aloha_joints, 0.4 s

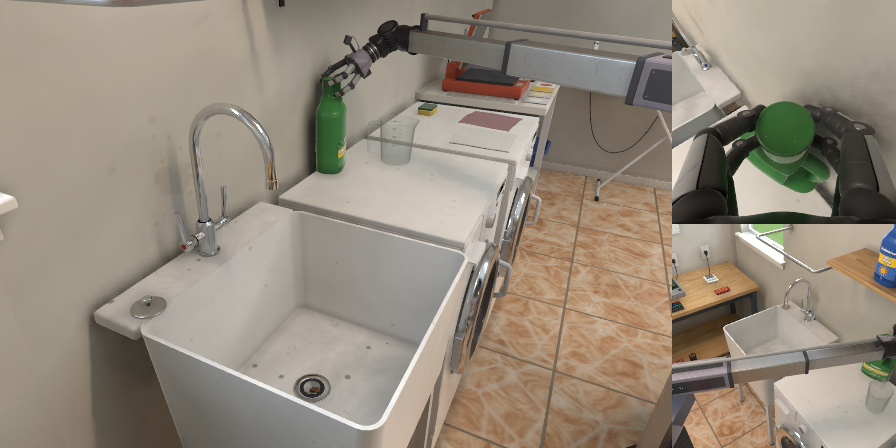R joints 69 285 311 55 -77 9, 639 -983 1115, 83 7 -56, 9 -100 1, 36, tips 19 -25 145, 18 27 145, -18 34 145, -18 -32 144. Torso joints 918. Camera 1083 472 1462, -27 -83 -48, -95 30 1
[1.202, 0.285, 0.311, 0.960, -1.338, 0.150, 0.29, 0.019, -0.025, 0.145, 0.018, 0.027, 0.145, -0.018, 0.034, 0.145, -0.018, -0.032, 0.144, 0.918]

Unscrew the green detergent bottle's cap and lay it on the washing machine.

[1.206, 0.293, 0.316, 0.956, -1.387, 0.118, 0.17, 0.018, 0.001, 0.135, 0.018, -0.013, 0.126, -0.018, -0.010, 0.128, -0.018, 0.011, 0.127, 0.918]
